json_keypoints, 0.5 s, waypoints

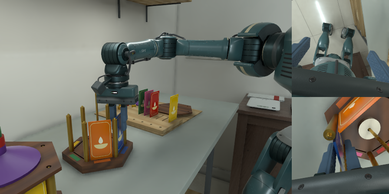R 532 -296 101, -2 1 -100, 75 -66 -2, 18. L 352 26 451, 0 0 -100, 0 -100 0, 110. Base. Camera 750 254 345, -47 -84 -26, -87 49 1
{"right": {"points": [534.1, -297.9, 220.6, 517.8, -283.8, 101.1, 546.5, -308.9, 100.3]}, "left": {"points": [351.7, 26.1, 571.2, 351.7, -39.0, 451.2, 351.7, 91.0, 451.1]}, "base": [0.0, 0.0, 0.000]}

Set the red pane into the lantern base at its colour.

{"right": {"points": [512.4, -316.0, 288.3, 496.8, -302.1, 168.6, 524.4, -328.4, 168.0]}, "left": {"points": [351.6, 26.3, 571.1, 351.7, -38.7, 451.1, 351.7, 91.3, 451.0]}, "base": [0.1, 0.2, 0.000]}
